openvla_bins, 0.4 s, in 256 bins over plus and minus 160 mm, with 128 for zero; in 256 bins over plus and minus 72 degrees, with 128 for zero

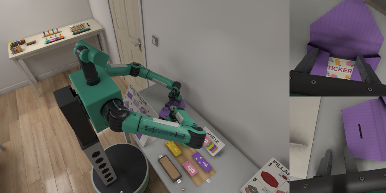R 172 198 1464, -32 43 84, 64 -55 53, 24. L 264 68 1606, 6 69 72, 76 44 -48, 80. Base. Camera 1234, -8 -70 -71

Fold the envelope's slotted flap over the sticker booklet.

135 109 120 131 127 128 56 128 128 128 128 128 128 185 128 128 128
